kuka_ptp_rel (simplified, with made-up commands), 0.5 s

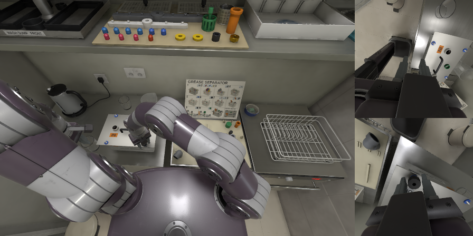R joints -56 44 24 75 1 37 -161, 315 198 186, 0 0 -100, -60 80 0, 41. L joints 53 -8 24 122 1 41 37, 220 399 358, 1 0 -100, 100 0 1, 32. Torso joints 938. Base. Camera 12 5 902, 55 1 -83, 3 -100 0

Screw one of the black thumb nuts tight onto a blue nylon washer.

R: PTP_REL {A1 -0.06, A2 0.02, A3 -0.01, A4 -0.05, A5 -0.01, A6 0.10, A7 11.69}
R: GRIP(1.0)
L: PTP_REL {A1 0.05, A2 0.03, A3 0.00, A4 -0.02, A5 0.01, A6 0.01, A7 -0.06}
